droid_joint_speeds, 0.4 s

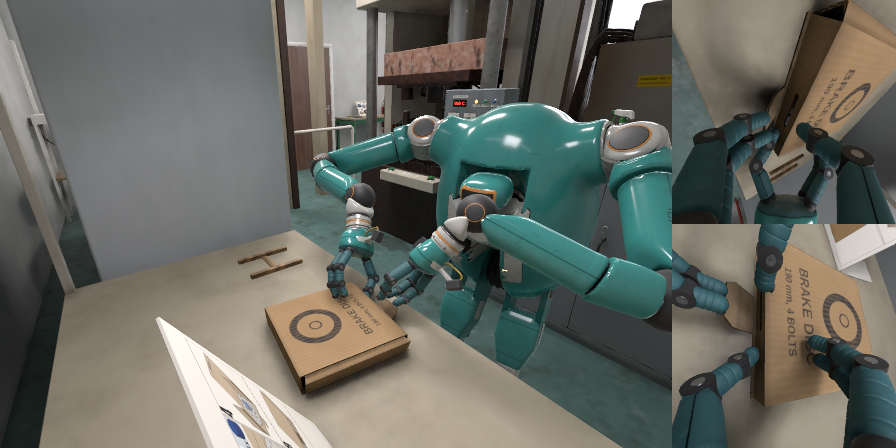R joints 57 64 -56 125 -138 53 -93, 489 -113 38, 56 42 -71, 83 -25 50, 56, tips 0 -36 146, 12 34 146, -12 40 147. L joints 61 34 -50 119 -140 76 71, 459 -39 53, 45 -48 -75, 85 -3 53, 27, tips 0 22 145, 12 -23 146, -12 -21 147. Torso joints 466. Base. Camera 932 314 447, -63 -68 -37, -72 69 -3

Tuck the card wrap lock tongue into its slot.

[0.00, 0.00, 0.00, 0.00, 0.00, 0.00, 0.00, 0.67, 0.000, 0.000, 0.000, 0.000, 0.000, 0.000, 0.000, 0.000, 0.000, 0.03, 0.00, 0.02, -0.02, 0.03, 0.01, -0.01, 0.83, 0.000, 0.000, 0.000, 0.000, 0.003, 0.001, 0.000, 0.000, 0.000, 0.000, 0.000, 0.000, 0.000]
